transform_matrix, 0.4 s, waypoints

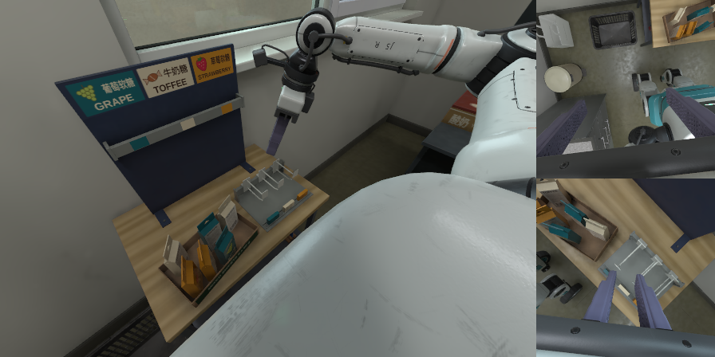R 430 -360 292, 21 17 -96, 59 -80 -1, 31. L 257 270 626, 0 0 -100, 0 -100 0, 128. Base. Head -44 47. Camera 128 -55 620, 50 -47 -73, -69 -72 0
right matrix: 0.776 0.594 0.213 0.430 0.569 -0.805 0.168 -0.360 0.271 -0.009 -0.963 0.292; gripper: 0.031
left matrix: 1.000 0.001 0.001 0.257 0.001 -1.000 -0.002 0.270 0.001 0.002 -1.000 0.626; gripper: 0.128
base: 0.000 0.000 0.000
head: -0.760 0.816

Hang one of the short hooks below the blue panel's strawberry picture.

right matrix: 0.939 0.106 0.327 0.462 0.101 -0.994 0.034 -0.453 0.329 0.001 -0.944 0.233
left matrix: 1.000 0.001 0.001 0.257 0.001 -1.000 -0.001 0.270 0.001 0.001 -1.000 0.626
